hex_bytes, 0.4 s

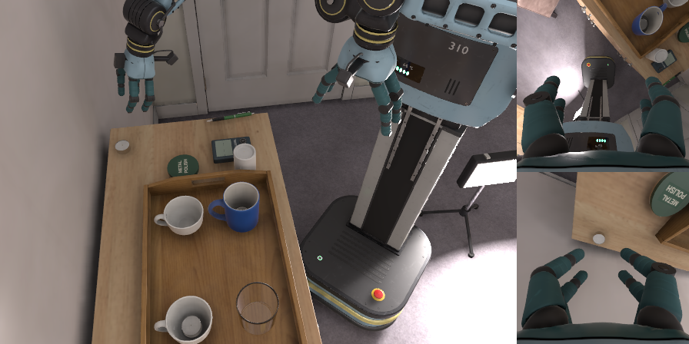R -300 703 781, -30 94 -13, 47 3 -88, 48, tips 19 -32 131, 19 31 131, -19 31 131, -19 -32 131. L 170 507 545, 0 100 0, -81 0 59, 112, tips 19 66 131, 19 -66 131, -19 -66 131, -19 66 131. Camera 873, 0 78 62, 100 0 0

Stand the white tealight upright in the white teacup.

73B798BEF8606CA979808800800800800800800800800800800800800800800800800800800000800800800800800800800800800800800800
